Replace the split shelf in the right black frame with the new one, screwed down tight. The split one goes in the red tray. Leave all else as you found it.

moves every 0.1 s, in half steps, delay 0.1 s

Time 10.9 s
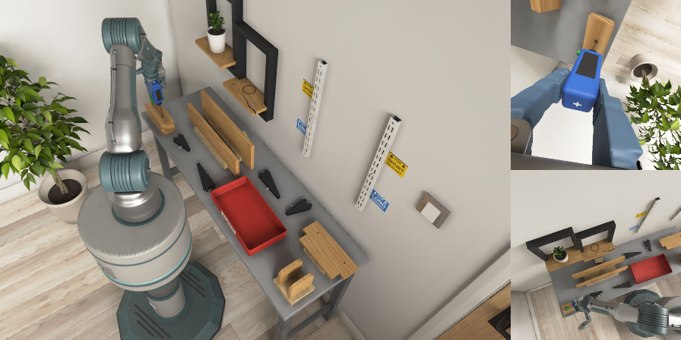C551 R391777594479593530418499443042e409654503

R587426473491530502500
R602434471491536502500
R606438468491540502500
R609438466491540502500
R608438468494542501500
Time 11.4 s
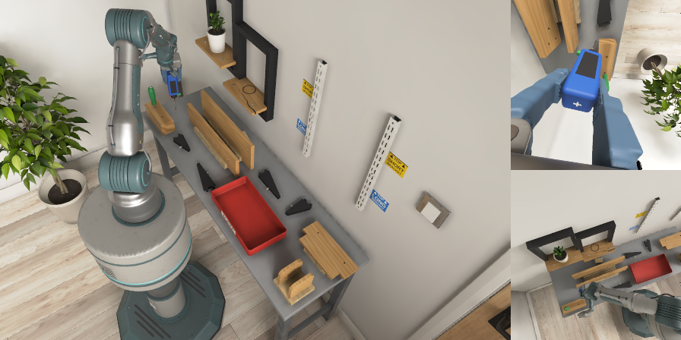C551 R413762588485595528405493470042e417645494

R610438469496542499500
R611440467497542497500
R611440467497542497500
R610440469499542496500
R612442469501542496500
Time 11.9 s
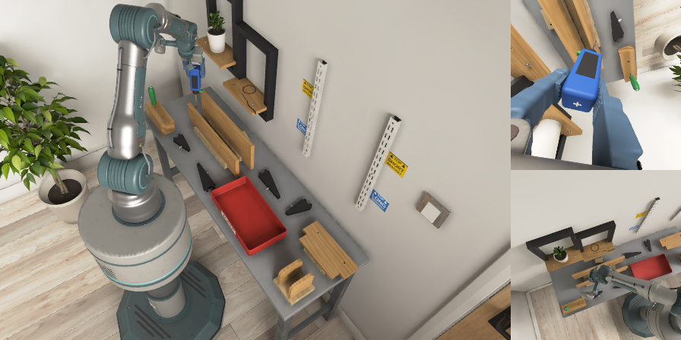C551 R442747580496596528401493508042e426636483

R612442469501544494500
R614444470501544494500
R612444469504542493500
R614444470506542491500
R615444468506542491500
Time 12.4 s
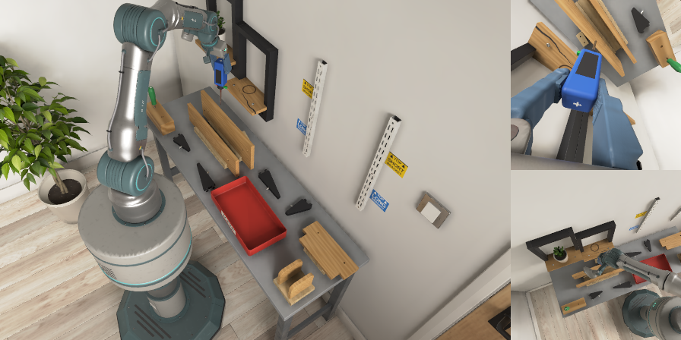C551 R472733573511595529411497545042e432632474

R614446472506542491500
R609456481506536491500
R598470493506530491500
R575488506503518495500
R548500514501508496500
